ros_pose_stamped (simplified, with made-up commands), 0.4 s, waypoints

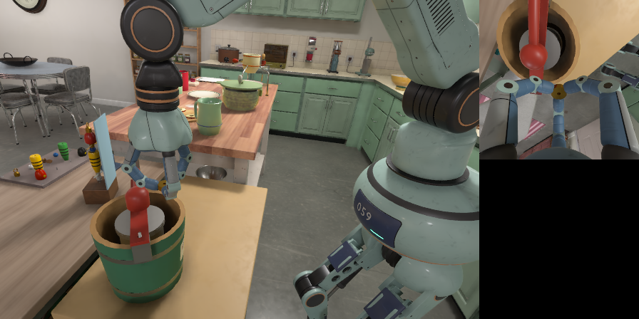R 552 3 933, 0 0 -100, -96 28 -1, 17, tips 0 -17 131, 14 8 132, -14 7 131. Base. Camera 546 390 1189, -28 -85 -45, -96 28 7
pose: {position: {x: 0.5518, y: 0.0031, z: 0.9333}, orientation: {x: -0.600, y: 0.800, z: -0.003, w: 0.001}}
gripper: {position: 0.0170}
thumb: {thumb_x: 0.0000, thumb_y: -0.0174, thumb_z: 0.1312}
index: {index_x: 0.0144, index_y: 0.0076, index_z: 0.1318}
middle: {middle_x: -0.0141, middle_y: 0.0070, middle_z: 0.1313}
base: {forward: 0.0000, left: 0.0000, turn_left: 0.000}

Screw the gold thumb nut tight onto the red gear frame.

pose: {position: {x: 0.5943, y: 0.0554, z: 0.9228}, orientation: {x: -0.658, y: 0.753, z: -0.001, w: 0.001}}
gripper: {position: 0.0021}
thumb: {thumb_x: 0.0000, thumb_y: -0.0104, thumb_z: 0.1271}
index: {index_x: 0.0032, index_y: 0.0010, index_z: 0.1238}
middle: {middle_x: -0.0034, middle_y: 0.0024, middle_z: 0.1246}
